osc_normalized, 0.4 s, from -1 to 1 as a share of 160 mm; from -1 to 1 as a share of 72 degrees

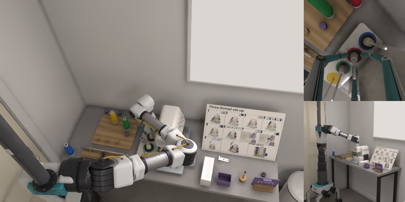R 503 -324 845, -2 -1 -100, 0 -100 1, 47, tips 0 -30 199, 26 15 199, -26 15 200. Base. Camera -418 -512 2281, 63 11 -77, 6 -99 -9

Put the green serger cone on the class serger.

[0.004, 0.031, 0.315, 0.000, 0.000, 0.000, 0.39, 0.000, 0.000, 0.000, 0.000, 0.000, 0.000, 0.000, 0.000, 0.000, 0.000, 0.000, 0.000]
